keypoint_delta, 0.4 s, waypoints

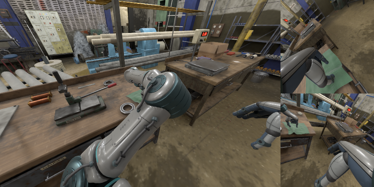R 334 260 177, -21 97 8, 33 0 94, 93, tips 15 -10 122, 21 103 119, 4 105 123, -13 105 119, -28 101 98. L 51 422 535, 0 100 -1, -84 -1 -54, 21, tips 15 -20 122, 15 -75 123, 6 -36 86, -9 -31 79, -19 -32 70. Camera 500, 0 59 81, 100 0 0

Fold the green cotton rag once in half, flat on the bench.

L491506498509500506491500494t500495500i500512499m500500500r500500499l501500499
